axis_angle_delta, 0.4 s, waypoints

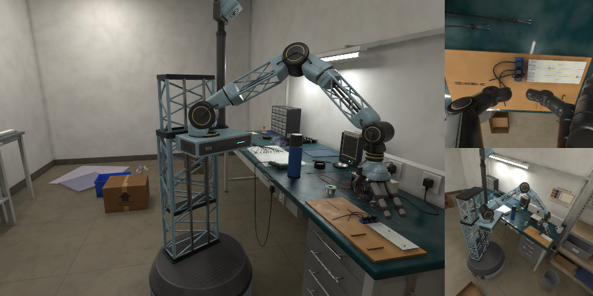R 756 291 97, 0 0 -100, 89 -45 0, 25, tips 0 -25 158, 30 125 157, 0 23 160, -30 125 157. Base. Camera 1114 -715 548, -76 60 -25, 62 78 0

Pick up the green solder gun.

position: 0.0 0.0 0.0; rotation: 0.58 -0.81 0.01 0.5; gripper: 13.4; thumb: 0.0 -6.1 2.0; index: 0.0 -3.3 2.1; middle: 0.0 5.9 1.9; ring: 0.0 0.0 0.1
base: 0.0 0.0 0.0
